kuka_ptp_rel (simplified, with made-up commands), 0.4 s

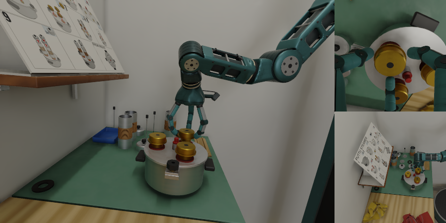R joints -11 30 69 -39 -112 -76, 518 18 153, 0 0 -100, 24 97 0, 63, tips 0 -39 152, 35 20 152, -35 20 152. Torso joints 826. Base. Camera 576 568 341, 2 -97 -22, -100 -4 7

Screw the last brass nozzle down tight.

PTP_REL {A1 -0.73, A2 -3.82, A3 6.49, A4 -1.84, A5 7.87, A6 -14.11}
GRIP(59.1)
SET_thumb({thumb_x 0.0, thumb_y -1.1, thumb_z 1.0})
SET_index({index_x 1.4, index_y 1.2, index_z 1.1})
SET_middle({middle_x -1.5, middle_y 1.3, middle_z 1.1})
